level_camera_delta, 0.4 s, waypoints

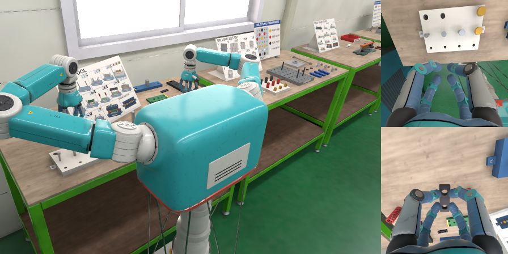R 34 663 1415, 1 100 0, -96 1 28, 22, tips 0 -17 122, 19 0 122, 0 19 122, -18 0 122. L -398 586 938, -1 100 1, 15 0 99, 19, tips 0 16 123, 16 0 123, 0 -16 123, -16 0 123. Base. Camera 801, 4 53 85, 100 -7 0

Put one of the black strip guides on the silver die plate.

R432473428499490501485t500520488i471502481m500472482r528502482 L500501500500500500499t500499500i500500500m500500500r500500500 B500500500
